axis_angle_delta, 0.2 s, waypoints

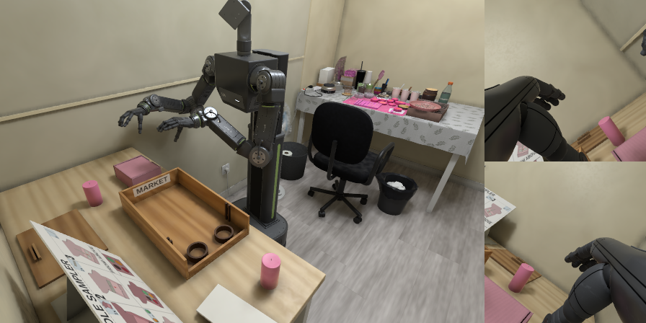R 546 -194 197, 49 46 -74, 70 30 65, 81, tips 13 -10 103, 17 87 105, 3 90 105, -10 90 102, -23 85 87. L 452 -4 213, 74 -7 -67, -67 -7 -74, 81, tips 12 10 103, 18 -89 104, 4 -90 105, -11 -90 102, -24 -88 86. Base. Camera 812 999 682, -52 -69 -51, -80 60 1

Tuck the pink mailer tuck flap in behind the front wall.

done
